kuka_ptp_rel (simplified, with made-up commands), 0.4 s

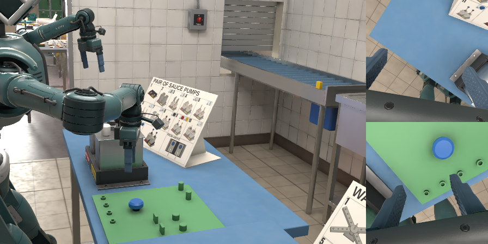R joints 86 62 -93 123 -94 86 -98, 373 -240 139, 0 1 -100, -35 -94 -1, 63. L joints 115 84 -89 115 -84 107 -124, 367 413 317, 15 6 -99, 43 -90 1, 107. Torso joints 427. Base. Camera 97 -1418 623, 33 90 -28, 94 -34 4

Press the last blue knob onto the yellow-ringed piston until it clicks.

R: PTP_REL {A1 -6.52, A2 3.62, A3 -3.12, A4 -4.95, A5 -6.54, A6 -7.03, A7 -7.40}
L: PTP_REL {A1 0.00, A2 0.07, A3 0.01, A4 0.02, A5 0.00, A6 -0.01, A7 -0.04}
